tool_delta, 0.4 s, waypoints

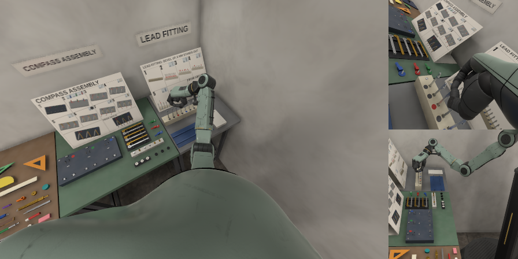R -113 627 593, -23 97 4, -92 -24 30, 0, tips 21 50 127, 26 62 129, 8 54 76, -13 51 67. Base. Head 14 56. Camera 1532, 0 83 56, 100 0 0

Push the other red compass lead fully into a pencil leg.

R497496514501501500501t505521488i504481488m500500500r500500500 B500500500
